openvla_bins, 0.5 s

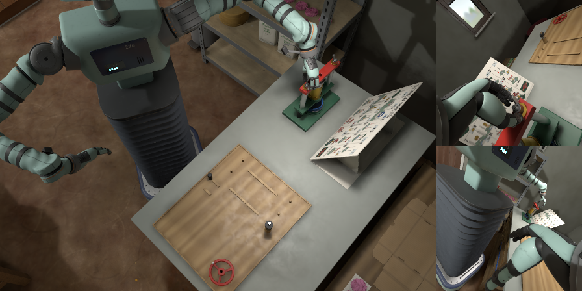R -435 45 1306, -2 21 98, 85 -51 12, 81, tips 13 -10 103, 18 89 104, 3 90 105. L 347 -239 1425, 6 45 89, -42 -80 43, 26, tips 14 -20 104, 17 -59 105, 4 -58 105. Base. Camera 1447, -6 -45 -89

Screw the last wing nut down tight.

128 128 128 128 128 128 255 128 128 128 128 128 128 128 128 128 129 129 127 134 178 225 76 127 128 128 129 129 128 128 128 128 128 128 128
